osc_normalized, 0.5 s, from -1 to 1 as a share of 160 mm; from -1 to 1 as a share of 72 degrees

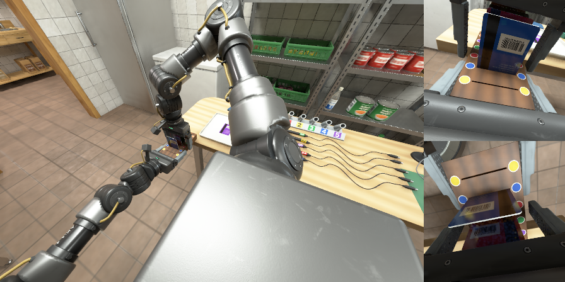R 420 -409 31, -1 -1 -100, 100 1 -1, 107. L 422 -374 17, 1 -97 -25, -100 -1 0, 88. Camera 86 -73 501, 31 -63 -71, -90 -44 0

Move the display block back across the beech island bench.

[-0.002, 0.001, 0.005, 0.000, 0.000, 0.000, -0.36, 0.000, 0.000, 0.000, 0.000, 0.000, 0.000, -0.42]
